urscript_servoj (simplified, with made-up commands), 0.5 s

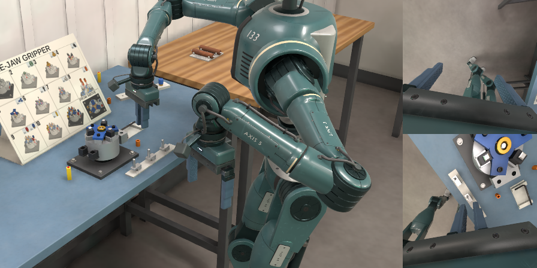R joints 92 26 -103 105 -92 78 42, 414 -64 139, 1 -1 -100, 60 -80 1, 15. L joints -44 66 64 135 90 -115 61, 231 420 238, -1 -1 -100, 58 -82 0, 110. Torso joints 483. Base. Camera 273 1456 945, -2 -87 -48, -100 1 3
right: servoj([1.6030, 0.4496, -1.8022, 1.8336, -1.6114, 1.3581, 0.7404])
right: rq_move(221)
left: servoj([-0.7658, 1.1435, 1.1232, 2.3629, 1.5792, -2.0085, 1.0576])
left: rq_move(0)
set_torso([0.483])
set_base([0.000, 0.000, 0.0000])

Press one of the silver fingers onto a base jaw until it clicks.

right: servoj([1.5071, 0.4871, -1.9098, 1.8974, -1.7543, 1.2399, 0.4869])
left: servoj([-0.7665, 1.1430, 1.1226, 2.3642, 1.5779, -2.0079, 1.0577])
set_base([0.000, 0.000, -0.0001])
